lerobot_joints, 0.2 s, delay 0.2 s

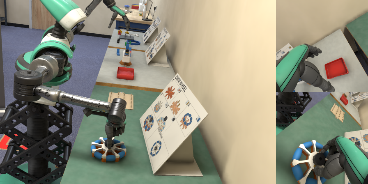R joints 94 107 -87 89 129 -93 -100, 312 -531 50, 1 0 -100, 14 99 1, 28, tips 15 17 124, 15 76 125, 7 43 74, -10 40 66, -22 39 60. L joints 121 75 -58 111 92 -106 35, 420 328 348, 0 0 -100, -100 0 0, 96, tips 15 12 123, 21 -106 124, 4 -106 125, -13 -107 122, -28 -104 102. Torso joints 192. Base. Camera 171 -1469 663, 22 90 -38, 97 -18 13
{"right_j1.pos": 93.9, "right_j2.pos": 107.0, "right_j3.pos": -86.8, "right_j4.pos": 89.3, "right_j5.pos": 128.9, "right_j6.pos": -92.7, "right_j7.pos": -100.2, "right_grip.pos": 29, "right_thumb_x.pos": 15.4, "right_thumb_y.pos": 16.9, "right_thumb_z.pos": 124.2, "right_index_x.pos": 15.3, "right_index_y.pos": 75.9, "right_index_z.pos": 125.4, "right_middle_x.pos": 6.6, "right_middle_y.pos": 43.1, "right_middle_z.pos": 74.4, "right_ring_x.pos": -10.1, "right_ring_y.pos": 40.3, "right_ring_z.pos": 66.1, "right_little_x.pos": -21.6, "right_little_y.pos": 38.8, "right_little_z.pos": 59.7, "left_j1.pos": 120.8, "left_j2.pos": 75.5, "left_j3.pos": -57.5, "left_j4.pos": 110.9, "left_j5.pos": 91.7, "left_j6.pos": -106.3, "left_j7.pos": 34.6, "left_grip.pos": 100, "left_thumb_x.pos": 15.1, "left_thumb_y.pos": 12.0, "left_thumb_z.pos": 123.1, "left_index_x.pos": 21.1, "left_index_y.pos": -105.7, "left_index_z.pos": 124.2, "left_middle_x.pos": 4.0, "left_middle_y.pos": -106.2, "left_middle_z.pos": 125.3, "left_ring_x.pos": -12.5, "left_ring_y.pos": -106.9, "left_ring_z.pos": 121.5, "left_little_x.pos": -28.1, "left_little_y.pos": -104.4, "left_little_z.pos": 102.2, "t1.pos": 191.5, "forward.pos": 0.0, "left.pos": 0.0, "turn_left.pos": 0.0}

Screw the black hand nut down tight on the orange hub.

{"right_j1.pos": 91.8, "right_j2.pos": 96.8, "right_j3.pos": -83.7, "right_j4.pos": 83.7, "right_j5.pos": 120.6, "right_j6.pos": -110.9, "right_j7.pos": -126.0, "right_grip.pos": 29, "right_thumb_x.pos": 15.4, "right_thumb_y.pos": 16.3, "right_thumb_z.pos": 124.1, "right_index_x.pos": 15.2, "right_index_y.pos": 76.1, "right_index_z.pos": 125.4, "right_middle_x.pos": 6.6, "right_middle_y.pos": 43.1, "right_middle_z.pos": 74.5, "right_ring_x.pos": -10.2, "right_ring_y.pos": 40.3, "right_ring_z.pos": 65.3, "right_little_x.pos": -21.4, "right_little_y.pos": 38.7, "right_little_z.pos": 59.7, "left_j1.pos": 120.9, "left_j2.pos": 75.5, "left_j3.pos": -57.5, "left_j4.pos": 111.0, "left_j5.pos": 91.8, "left_j6.pos": -106.4, "left_j7.pos": 34.6, "left_grip.pos": 100, "left_thumb_x.pos": 15.1, "left_thumb_y.pos": 12.0, "left_thumb_z.pos": 123.1, "left_index_x.pos": 21.1, "left_index_y.pos": -105.7, "left_index_z.pos": 124.2, "left_middle_x.pos": 4.0, "left_middle_y.pos": -106.2, "left_middle_z.pos": 125.3, "left_ring_x.pos": -12.5, "left_ring_y.pos": -106.9, "left_ring_z.pos": 121.5, "left_little_x.pos": -28.1, "left_little_y.pos": -104.4, "left_little_z.pos": 102.2, "t1.pos": 191.5, "forward.pos": 0.0, "left.pos": 0.0, "turn_left.pos": 0.0}
